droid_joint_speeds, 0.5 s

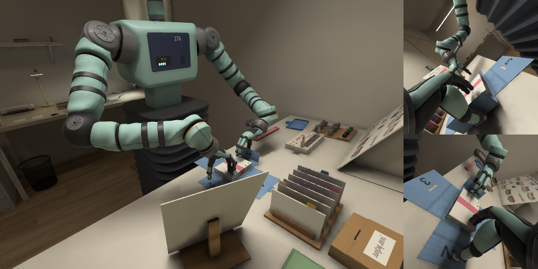R joints 33 36 -53 99 76 -65 -4, 386 -66 37, -1 -5 -100, 26 96 -5, 68, tips 13 -1 105, 18 80 105, 4 80 105. L joints 17 36 -37 92 114 -61 -61, 363 91 35, 3 -41 -91, -5 91 -41, 52, tips 12 -6 104, 17 -70 105, 3 -71 105. Torso joints 335. Base. Camera 748 -455 422, -69 60 -41, 68 73 -6

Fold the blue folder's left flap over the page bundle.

[0.00, 0.00, 0.00, 0.00, 0.00, 0.00, 0.00, 0.13, 0.000, 0.000, 0.000, 0.000, 0.000, 0.000, -0.001, -0.001, 0.002, 0.13, -0.01, -0.13, 0.18, -0.27, 0.08, 0.37, 0.39, -0.001, -0.003, 0.002, 0.000, 0.000, 0.000, 0.000, 0.000, 0.000, 0.000, 0.000, 0.000, 0.000]
